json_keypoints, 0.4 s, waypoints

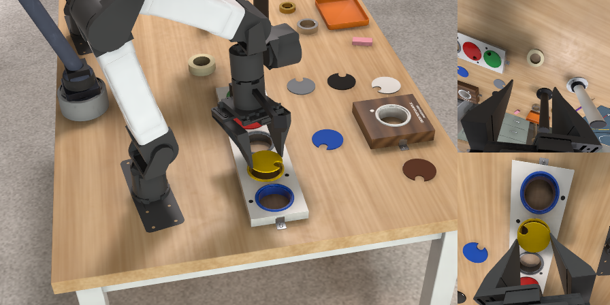R 265 -344 48, -1 -14 -99, -99 -15 3, 59. L 265 51 175, 12 -11 -99, 4 99 -11, 75. Camera -92 -1248 889, 23 72 -65, 94 -34 -5
{"right": {"points": [266.8, -326.9, 166.4, 304.3, -337.9, 46.3, 226.6, -349.7, 48.9]}, "left": {"points": [251.1, 64.2, 293.2, 266.9, 98.0, 169.6, 263.4, 3.6, 179.9]}}

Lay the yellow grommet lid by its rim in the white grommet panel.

{"right": {"points": [266.7, -326.8, 162.2, 300.6, -338.5, 42.7, 232.8, -348.7, 44.1]}, "left": {"points": [251.1, 63.9, 293.1, 266.9, 97.8, 169.6, 263.3, 3.4, 179.8]}}
